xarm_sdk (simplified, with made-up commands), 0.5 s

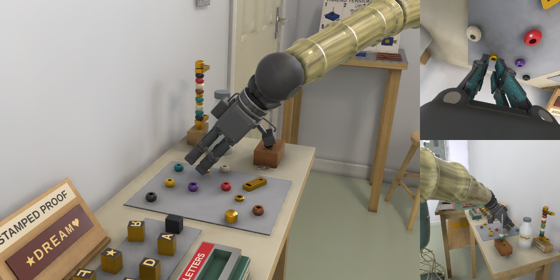R 705 -204 42, 62 12 -78, -18 98 1, 16. Camera 327 518 399, 41 -83 -36, -89 -45 2
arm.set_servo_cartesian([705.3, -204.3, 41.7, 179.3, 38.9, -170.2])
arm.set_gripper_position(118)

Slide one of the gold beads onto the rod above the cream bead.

arm.set_servo_cartesian([676.6, -252.8, 138.3, 174.6, 39.2, -173.2])
arm.set_gripper_position(67)
